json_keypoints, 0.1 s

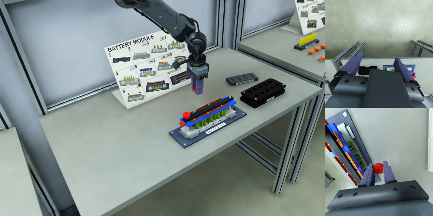R -78 -316 122, -1 0 -100, -100 -4 1, 27. L 318 -39 328, 0 0 -100, 0 -100 0, 94. Base. Camera 795 -750 747, -77 24 -59, 35 93 -8
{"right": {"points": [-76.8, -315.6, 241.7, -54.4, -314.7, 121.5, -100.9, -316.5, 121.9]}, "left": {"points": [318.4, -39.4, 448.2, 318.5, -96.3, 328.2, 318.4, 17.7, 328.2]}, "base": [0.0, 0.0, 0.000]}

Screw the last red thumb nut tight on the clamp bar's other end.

{"right": {"points": [-50.5, -273.2, 260.7, -41.3, -271.6, 140.6, -61.5, -275.1, 140.8]}, "left": {"points": [318.5, -39.2, 448.3, 318.5, -96.2, 328.2, 318.4, 17.8, 328.3]}, "base": [0.0, -0.1, 0.000]}
